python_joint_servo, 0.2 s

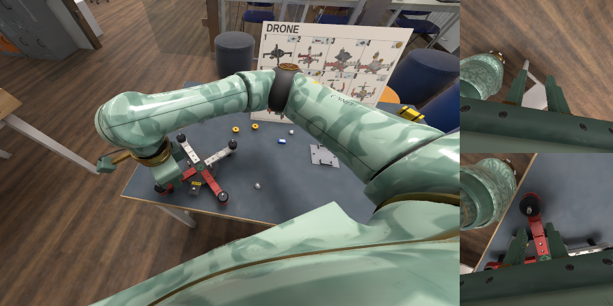R joints 89 3 -85 105 121 -119 35, 363 60 58, 0 0 -100, 96 28 0, 31. L joints 75 82 -56 94 131 -124 -33, 437 519 121, 0 0 -100, 100 3 0, 31. Torso joints 276. Base. Head -20 57. Camera 157 -24 437, 51 -19 -84, -34 -94 0
right.servo_j([1.555, 0.050, -1.490, 1.834, 2.108, -2.074, 0.615])
right.gripper.move(0.031)
left.servo_j([1.315, 1.425, -0.972, 1.648, 2.278, -2.167, -0.583])
left.gripper.move(0.031)
torso.move(0.276)
base.move(0.000, 0.000, 0.000)
head.move(-0.350, 0.999)

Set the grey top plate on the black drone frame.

right.servo_j([1.666, 0.137, -1.475, 1.920, 2.230, -2.068, 0.684])
right.gripper.move(0.071)
left.servo_j([1.316, 1.425, -0.972, 1.650, 2.279, -2.169, -0.579])
